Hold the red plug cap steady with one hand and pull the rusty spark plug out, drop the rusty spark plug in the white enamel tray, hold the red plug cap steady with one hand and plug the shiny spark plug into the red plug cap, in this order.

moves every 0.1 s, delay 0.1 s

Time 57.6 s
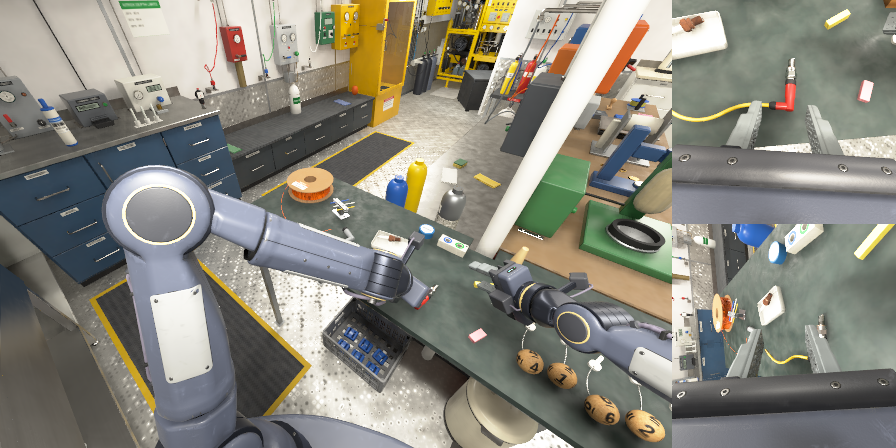C541 R580621344481555581547578458044e605551229 L546630344549575544567500426046e452544307

done
